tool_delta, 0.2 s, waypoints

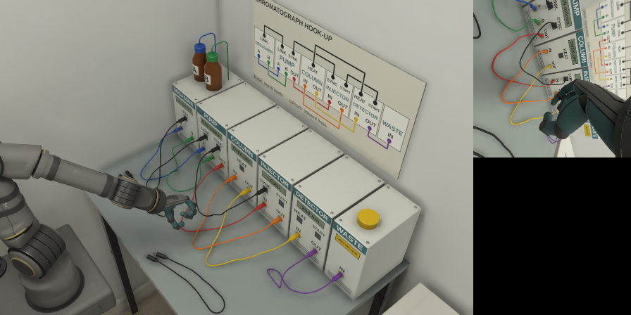R -143 1022 836, 38 89 -26, 67 -8 73, 9, tips 15 24 90, 15 55 92, 5 36 63. Base. Camera 1163, -1 68 73, 100 1 0

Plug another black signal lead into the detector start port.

R530468531510526482499t500500500m500500500 B500500500
